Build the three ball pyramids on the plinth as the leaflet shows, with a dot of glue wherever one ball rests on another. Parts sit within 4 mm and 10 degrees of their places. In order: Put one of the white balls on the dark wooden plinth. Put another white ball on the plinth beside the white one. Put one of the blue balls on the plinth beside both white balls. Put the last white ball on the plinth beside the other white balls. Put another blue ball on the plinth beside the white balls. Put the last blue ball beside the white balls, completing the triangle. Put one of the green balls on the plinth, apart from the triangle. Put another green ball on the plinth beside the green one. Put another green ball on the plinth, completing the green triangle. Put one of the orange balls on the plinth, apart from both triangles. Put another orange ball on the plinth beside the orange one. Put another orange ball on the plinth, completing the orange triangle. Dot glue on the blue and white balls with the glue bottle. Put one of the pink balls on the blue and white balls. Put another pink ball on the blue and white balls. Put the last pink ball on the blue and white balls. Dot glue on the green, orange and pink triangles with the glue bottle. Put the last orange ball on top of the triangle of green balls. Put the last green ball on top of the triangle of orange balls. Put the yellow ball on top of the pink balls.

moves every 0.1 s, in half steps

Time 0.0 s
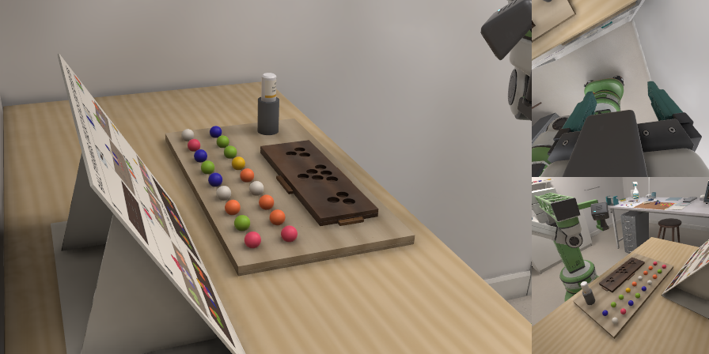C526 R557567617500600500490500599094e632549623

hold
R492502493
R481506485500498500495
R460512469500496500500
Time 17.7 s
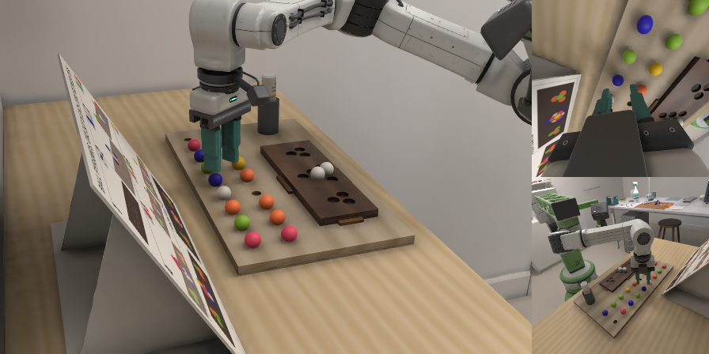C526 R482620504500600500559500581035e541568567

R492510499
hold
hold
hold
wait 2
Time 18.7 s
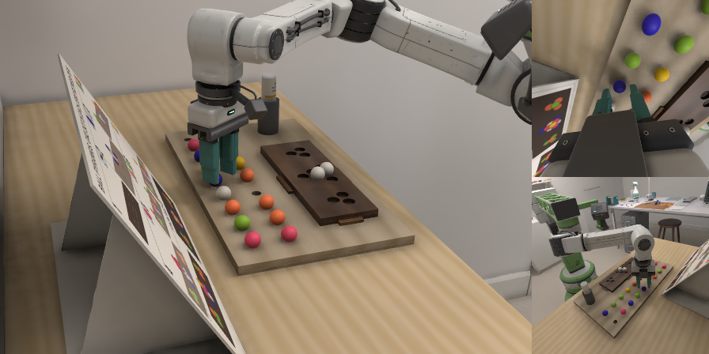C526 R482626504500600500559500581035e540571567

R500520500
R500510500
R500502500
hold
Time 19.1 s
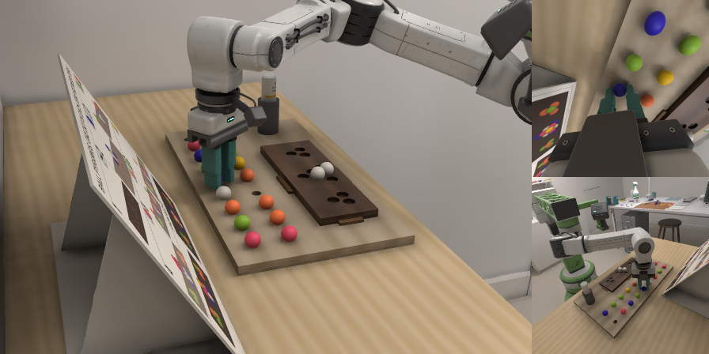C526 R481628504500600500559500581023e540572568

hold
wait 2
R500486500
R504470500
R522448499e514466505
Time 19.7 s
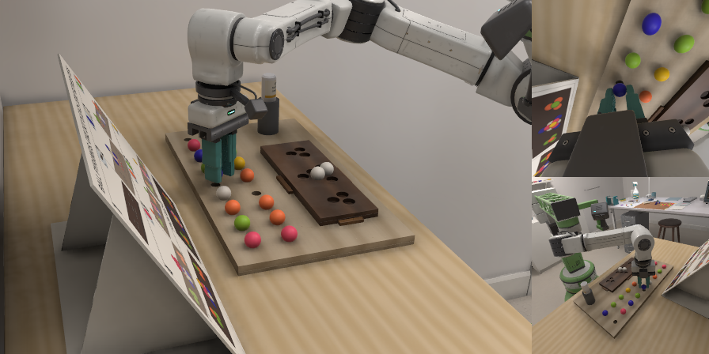C526 R482624504500600500559500581023e540571568

R544440501e521458517
R570452501500504500500e518480537
R590474500500506498500e519492549
R600490501500506498500
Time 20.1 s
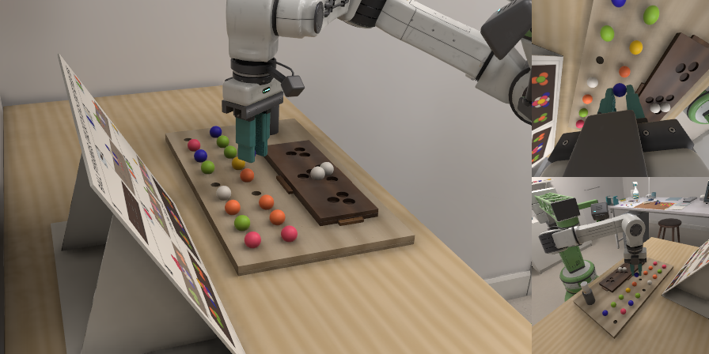C526 R498616504500600500561500579023e544566575

R604496499500506498500e521496547
R604500501500506498500e515508543
R602502501500508498500e516504537
R592504500
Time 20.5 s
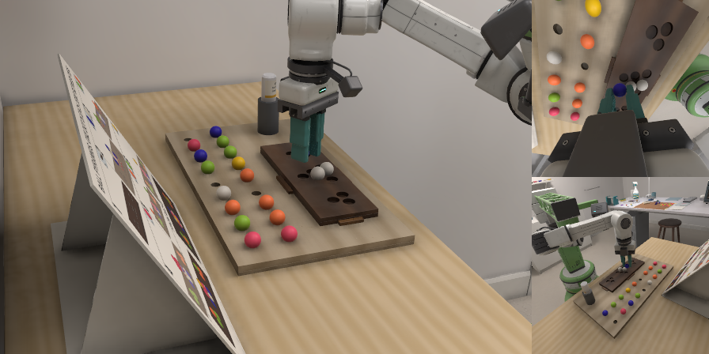C526 R517616504500600500564500577023e548565584

R578510499500504498500
R556514500
R534516498
R516514501
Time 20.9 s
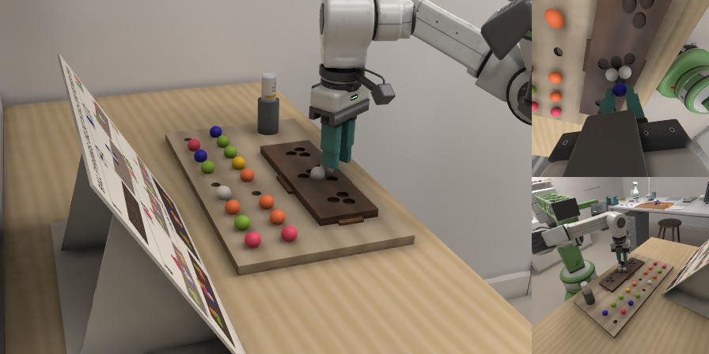C526 R529619504500600500566500575023e550564587

R504510500
R500504500
hold
hold
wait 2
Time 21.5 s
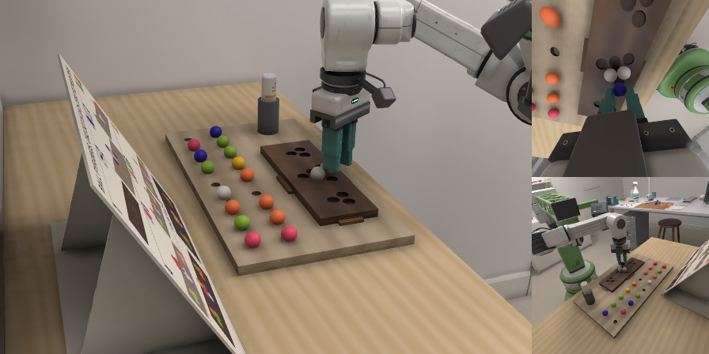C526 R530620504500600500566500575023e550565587

R502510498
R502520498
R502524498
R500522500
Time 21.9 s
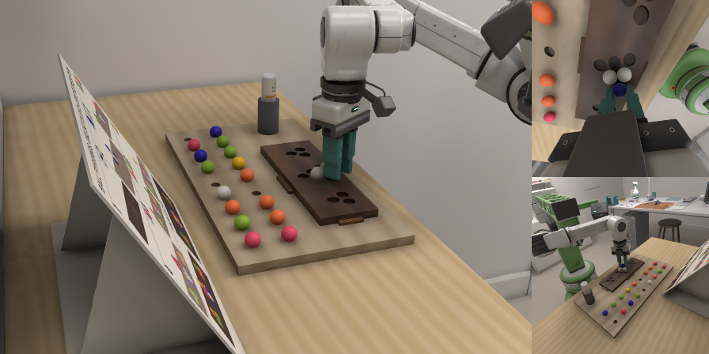C526 R530624503500600500566500575023e549567587

R500516502
R500508502500500502512
hold
R500502500500500500500
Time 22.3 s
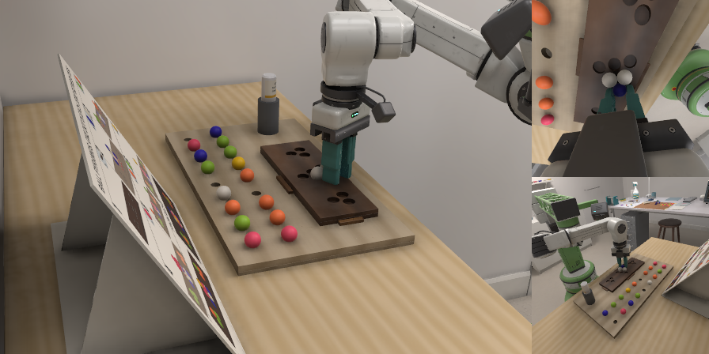C526 R530625504500600500566500575028e549568588

hold
hold
hold
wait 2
R500482500
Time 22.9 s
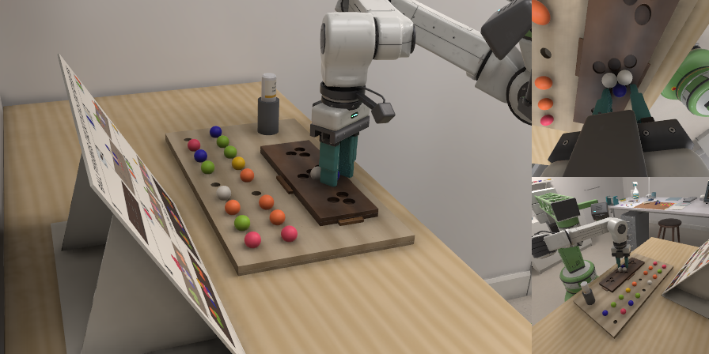C526 R530625504500600500566500575035e549568588

R492466499
R460462493
R425468485e486492465
R401480481e477500452
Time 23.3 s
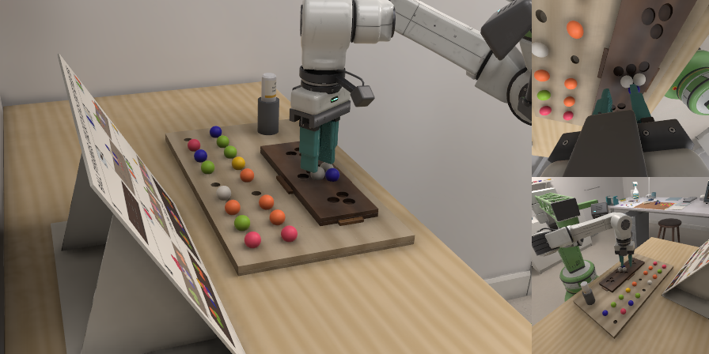C526 R519618502500600500566500575035e548566584

R393490481
R389500479
R389502479
R397504481e474516434
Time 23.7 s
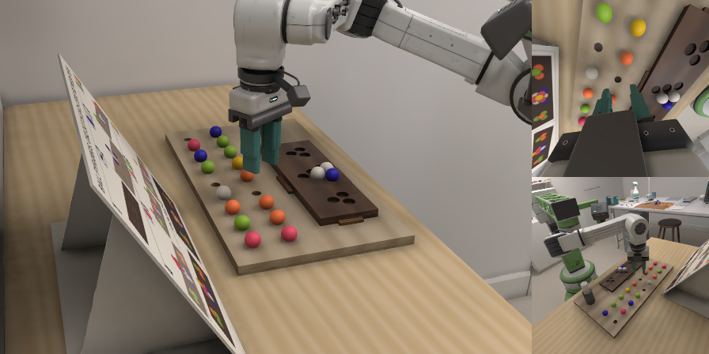C526 R496618498501600500566500575035e541570572

R407506482
R429512485
R454518491
R478514497
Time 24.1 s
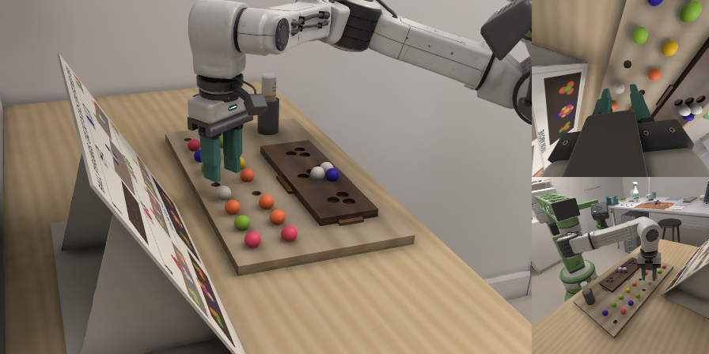C526 R483620495501600500566500575035e538573561

R492510499
hold
hold
hold
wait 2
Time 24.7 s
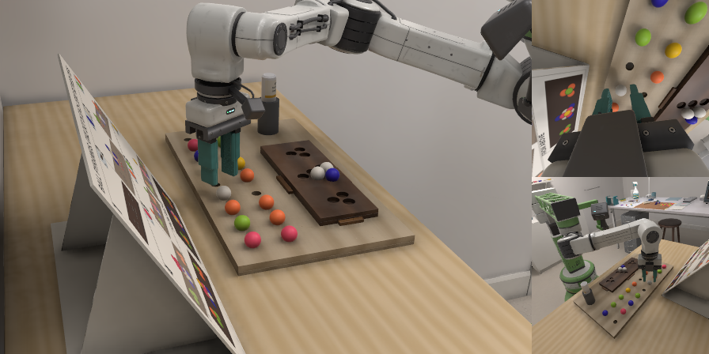C526 R482621495500600500566500575035e537574560

R500512498
R500524498
R500530498
R500526500500500500485
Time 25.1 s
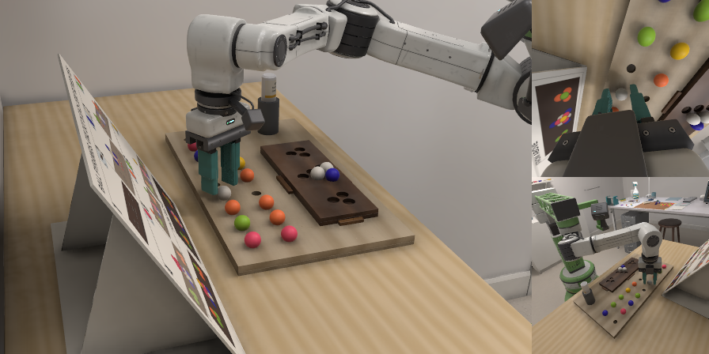C526 R482626495500600500566500575035e537577561

R500520500
R500510500
R502504500
hold
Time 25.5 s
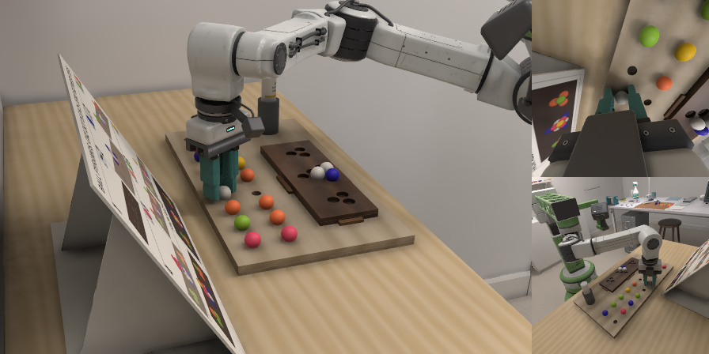C526 R482628495500600500566500576024e536578561

R500500500
hold
hold
hold
R500484500e504488500
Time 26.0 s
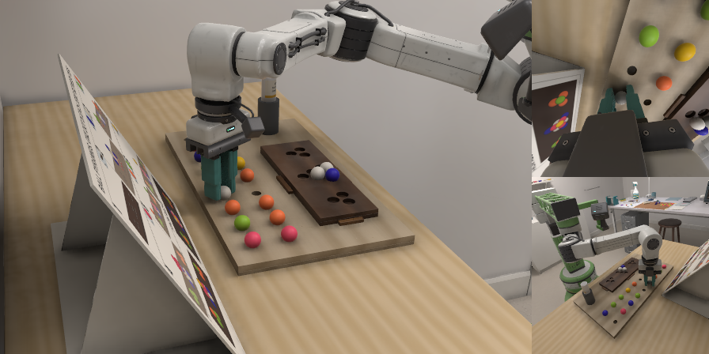C526 R482628495500600500566500576023e536578561

R504466502e506476500
R521446511e513462515
R543438523
R568452537
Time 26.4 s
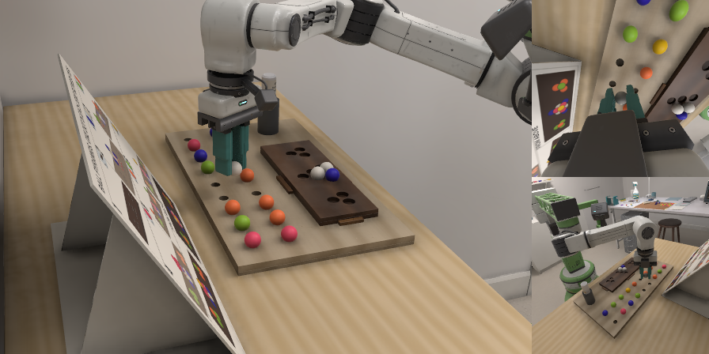C526 R488617498499600500566500576023e539571565

R587476544
R595492550
R595498550e539482581
R589504546e539486573
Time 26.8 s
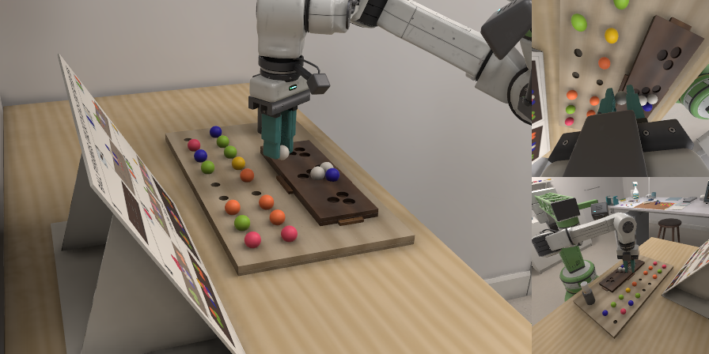C526 R508616508499600500566500576023e546567582

R578508539e536490561
R556516528
R535518518
R517516509
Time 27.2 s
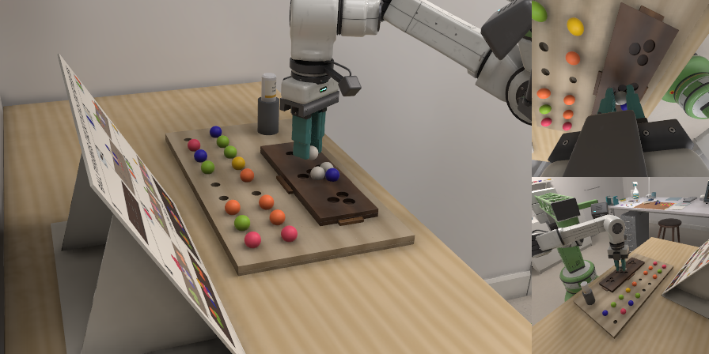C526 R518618513500600500566500576023e552567592

R506508502
R500504500
hold
hold
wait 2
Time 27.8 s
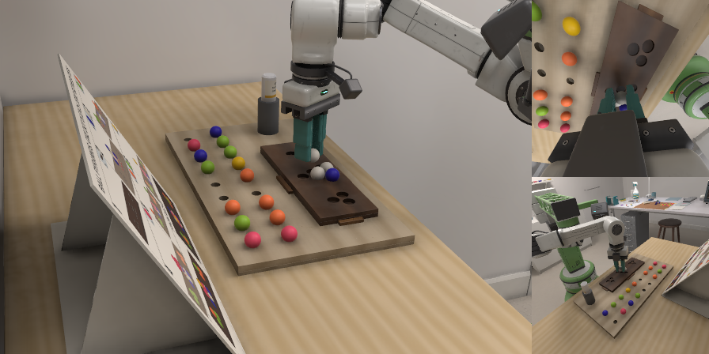C526 R518620514500600500566500575023e552567592

R500510500
R498520500
R500524500
R502522498
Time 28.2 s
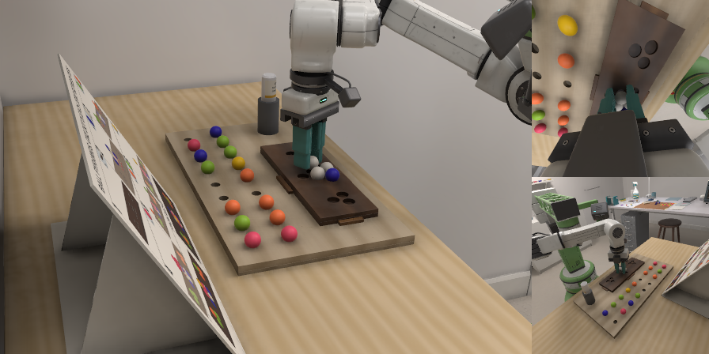C526 R518624514500600500566500576023e552569593

R502516500
R500508500500500500512
R500502500
hold
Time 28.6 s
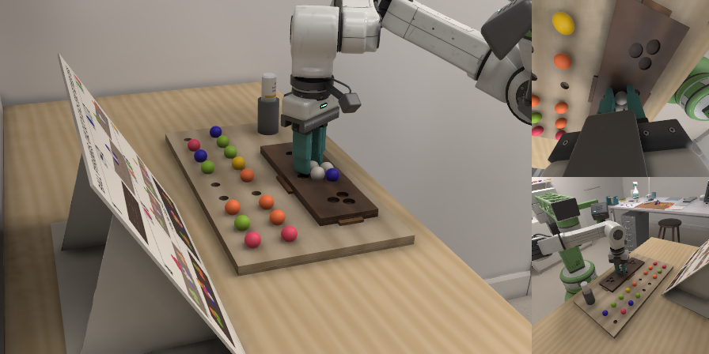C526 R518625513500600500566500576024e551570593

hold
hold
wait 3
R500484500
R494468502
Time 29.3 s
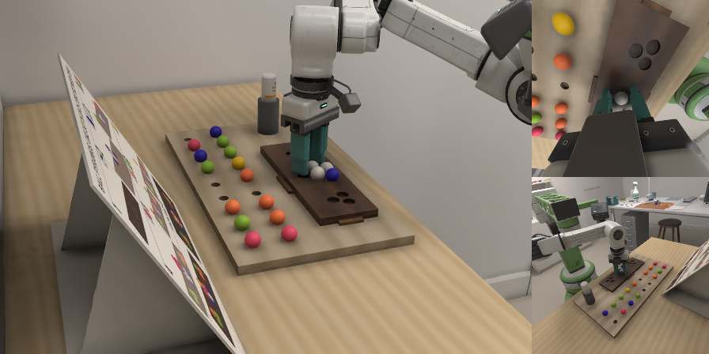C526 R518624513500600500566500575035e551570593

R471462510500496500500
R449468517500488500500
R447480517500476500500
R455490513500468500500
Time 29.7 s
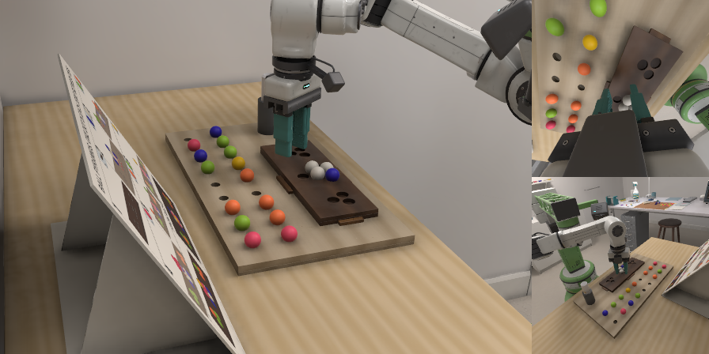C526 R510618516500600500559500581035e551570591

R457496513500462500500e491512491
R451498515500462500500
R443500518500462500500
R437500518500462502500
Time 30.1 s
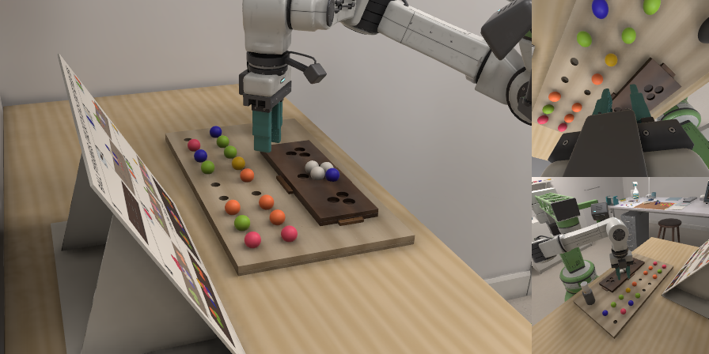C526 R499617519501600500534500594035e548573589

R435500520500462502500
R434500522500462500500
R439500520502462500500e486508475
R447500517502462502500e487506477
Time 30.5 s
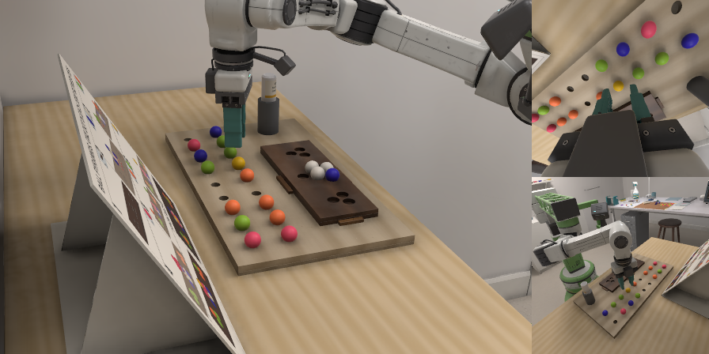C526 R487618523501600500510500599035e544577584

R459500511500460502500e489508481
R465502510500462502500e491508483
R461502511500470502500
R453504515500480500500
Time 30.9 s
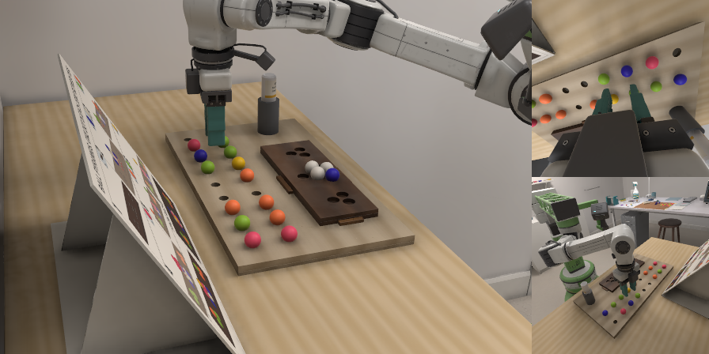C526 R477618526500600500481500598035e542579580

R455510513500490500500
R465514512
R480514507
R492510501
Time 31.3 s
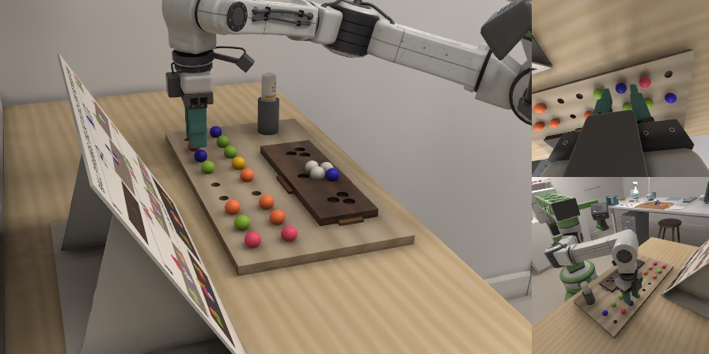C526 R470621529501600500476500597035e540581575

hold
hold
hold
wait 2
R502512500
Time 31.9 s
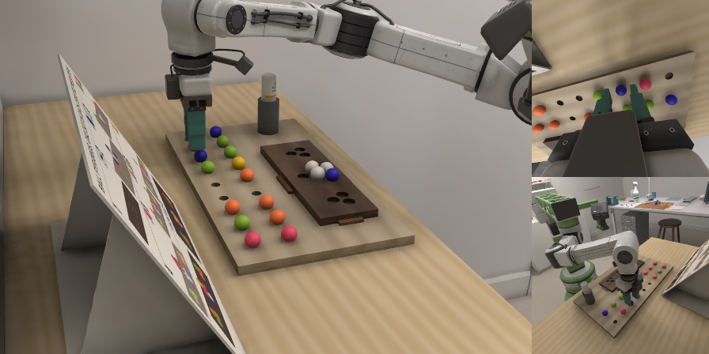C526 R469621529500600500476500597035e540581575

R502524500
R500530502
R500526500500498500485
R500520500
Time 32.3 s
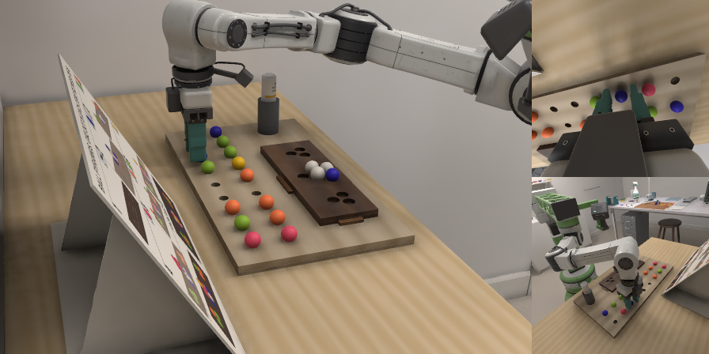C526 R470627529500600500475500597035e539585576

R500512500e502500504
hold
hold
hold
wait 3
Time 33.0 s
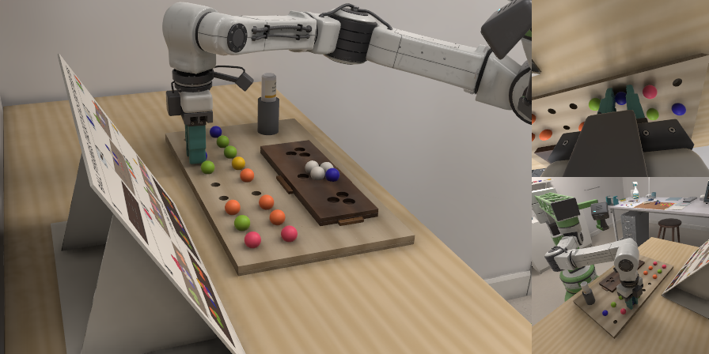C526 R470628529500600500475500597023e539585577

R500484500
R504468498
R521448491
R541440481e515450511
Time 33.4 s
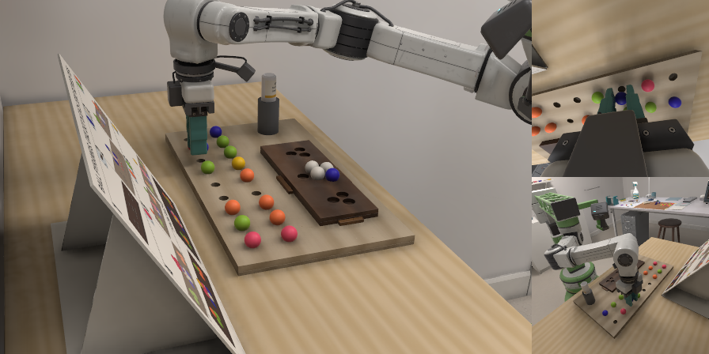C526 R471623528500600500475500597023e540582577

R566450468500498500500e524442524
R585474460500494500500e524458530
R593492456500494498500e520478529
R595496454500494498500
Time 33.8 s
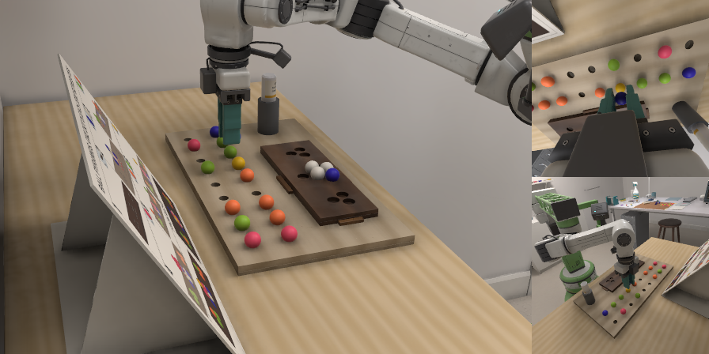C526 R487616520499600501473499596023e545572582

R595498452498494498500
R593502454498492498500
R585506460e507490509
R572508465500496498500
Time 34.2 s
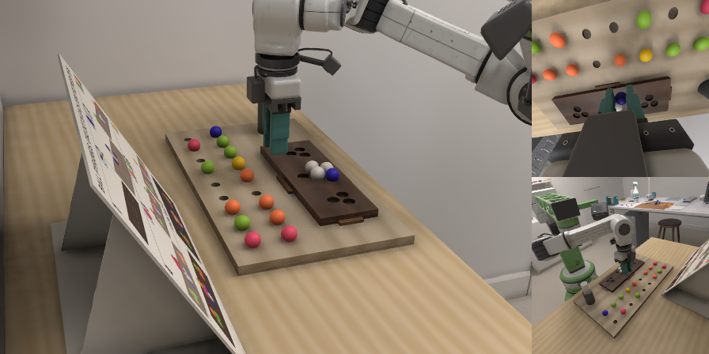C526 R506616511500600500468500595023e547570585

R552514475
R531518484
R514514493
R506508496
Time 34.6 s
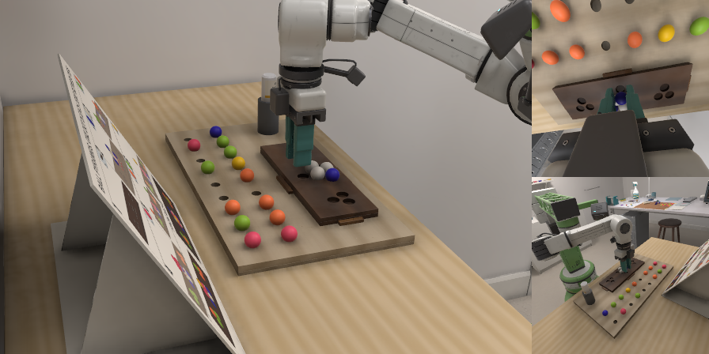C526 R514619507500600500467500595023e547571586

hold
hold
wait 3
R498510500
R498520498
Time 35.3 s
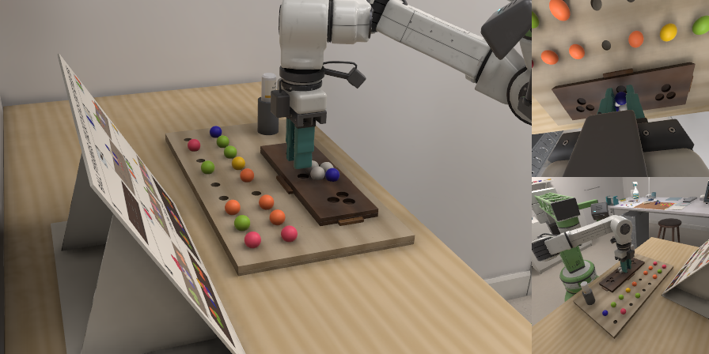C526 R514620507500600500467500595023e547572586

R500524498
R502522500
R502516502
R500508500500500502512
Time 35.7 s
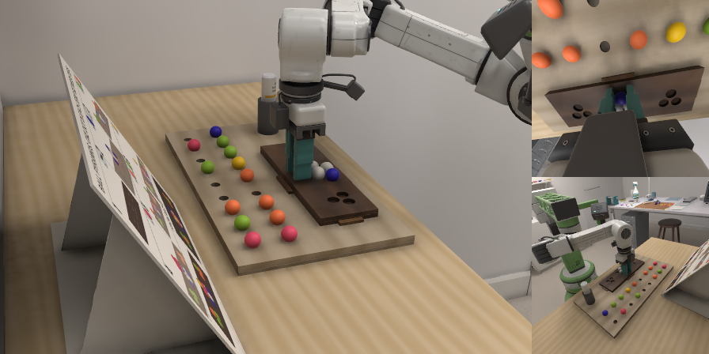C526 R514625507501600500467500595023e546574586

R500502500
hold
hold
hold
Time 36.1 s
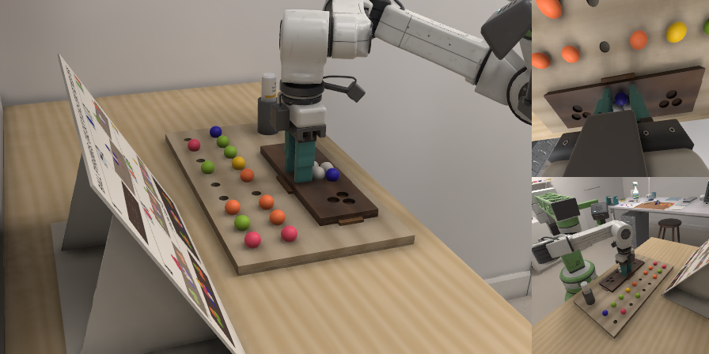C526 R514625507500600500467500595035e546574586

hold
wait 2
R500482500
R498466506e508478501
R480462529500496500500e513482513
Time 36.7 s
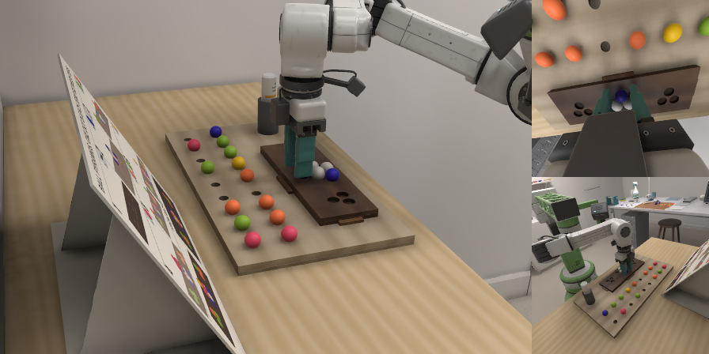C526 R514622507500600500467500595035e547572586

R465468550500490500500e515494523
R463480552500478498500e511506523
R469492544500468500500
R467498548500462500500
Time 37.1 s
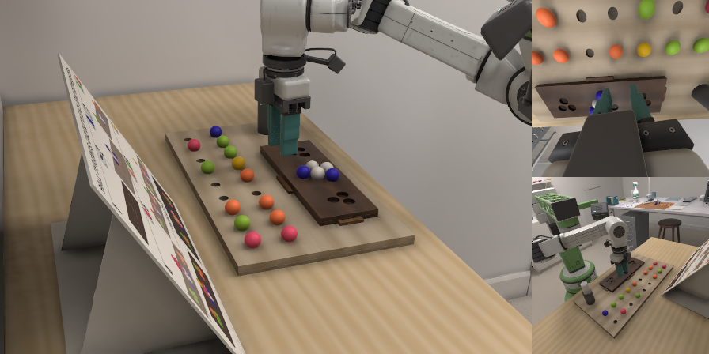C526 R507618517500600500454500589035e549573591

R460498559500460500500
R451500567500460500500e510516525
R449500571500462500500e517490521
R447500575502462502500e517488519
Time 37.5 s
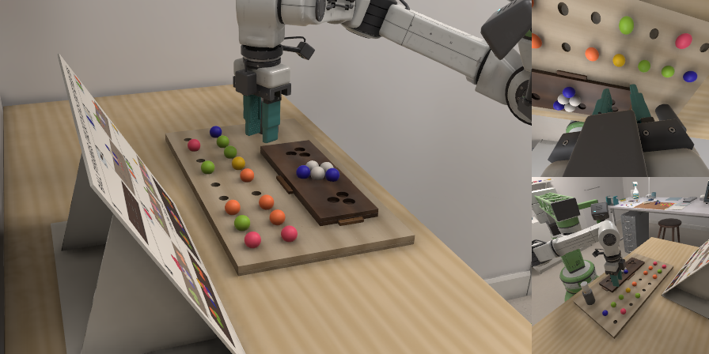C526 R497618531501600499430501572035e551575596

R447498575502460502500e509502515
R449500571500460500500e505514512
R454500565500462500500e502510506
R464500552502462502500e504492502
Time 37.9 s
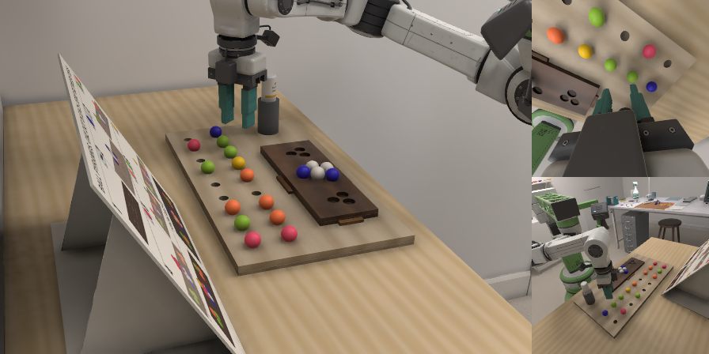C526 R486618546501600500413501549035e553577598

R473500538502462502500e504486500
R473500538500470500500e502494500
R469506546500480500500
R471512542500490500500
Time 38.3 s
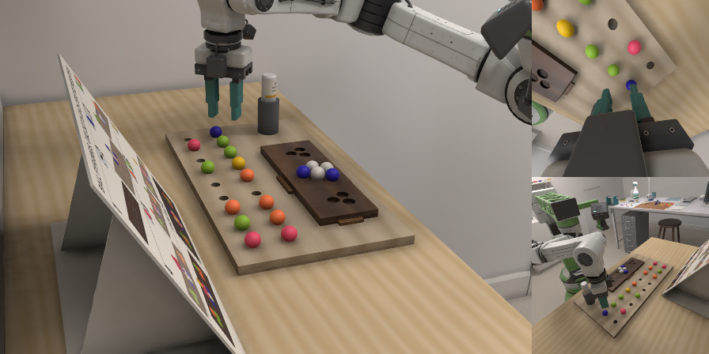C526 R480618555500600500404500529035e553576598

R476516532
R487512517
R496510506
hold
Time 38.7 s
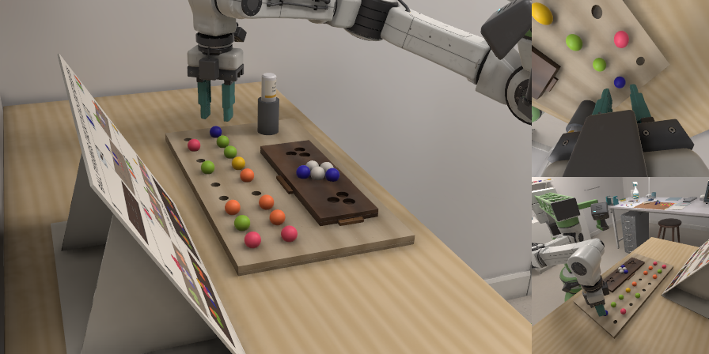C526 R477621559501600500404501528035e552578598

hold
hold
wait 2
R500512500
R500524500
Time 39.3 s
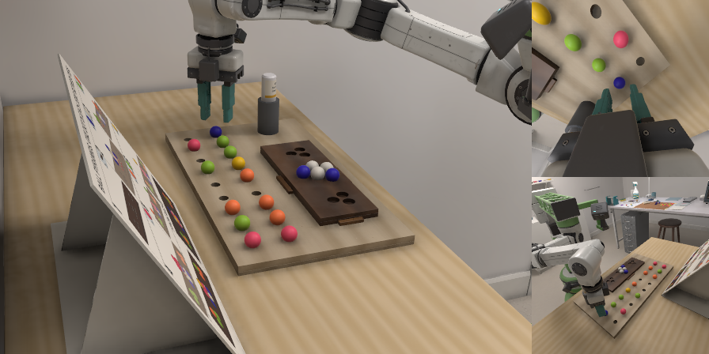C526 R477622559500600500404500528035e552579598

R502530500
R502526500500500500485
R500520500
R500510500e502500502
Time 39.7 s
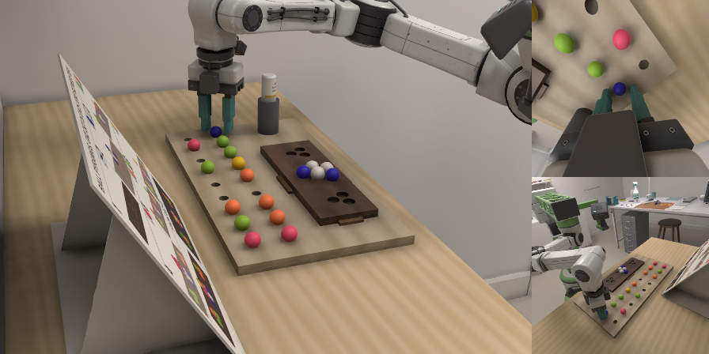C526 R477628559500600500404500528035e552582599

hold
hold
R500500500
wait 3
R500486500
